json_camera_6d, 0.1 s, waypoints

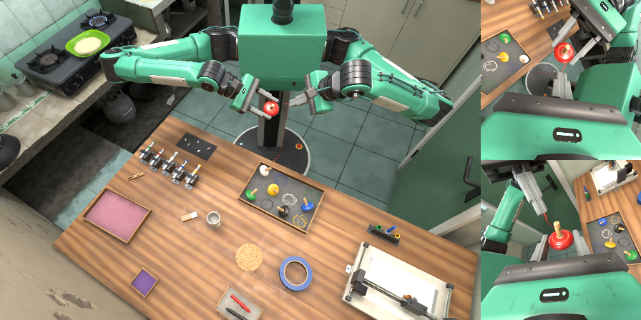R 96 -165 862, 87 41 28, -40 91 -8, 48. L 165 -175 824, -54 11 83, -17 -98 2, 0. Base. Camera 1035, -5 -52 -85
{"right": {"position": [0.096, -0.165, 0.862], "rotation": [0.284, 0.045, -0.958, -0.401, 0.913, -0.076], "gripper": 0.048}, "left": {"position": [0.165, -0.175, 0.824], "rotation": [-0.823, 0.136, -0.551, -0.174, -0.985, 0.016], "gripper": 0.000}, "base": [0.000, 0.000, 0.000]}

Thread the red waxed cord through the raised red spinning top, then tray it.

{"right": {"position": [0.096, -0.166, 0.861], "rotation": [0.284, 0.045, -0.958, -0.400, 0.913, -0.076], "gripper": 0.039}, "left": {"position": [0.165, -0.175, 0.824], "rotation": [-0.821, 0.146, -0.552, -0.182, -0.983, 0.009], "gripper": 0.001}, "base": [0.000, 0.001, 0.000]}
